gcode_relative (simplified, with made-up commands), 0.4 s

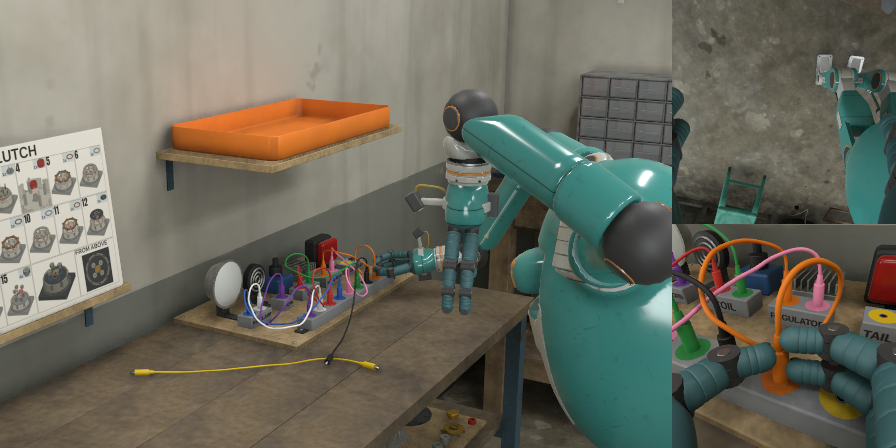R 552 -474 61, 97 16 -17, 17 -99 2, 3, tips 0 -13 131, 12 6 131, -12 8 132. L 233 370 326, 0 0 -100, 0 -100 0, 126, tips 0 75 145, 12 -74 147, -12 -74 147. Base. Camera 77 1616 752, 25 -93 -26, -97 -26 0

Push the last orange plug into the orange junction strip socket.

T1 G91 G1 X-16.1 Y-2.9 Z7.5 A0.0 B0.0 C0.0 S28.8
T1 M100 (thumb) 0.0 -25.8 9.7
T1 M100 (index) 0.0 27.0 6.8
T1 M100 (middle) 0.0 27.7 8.1
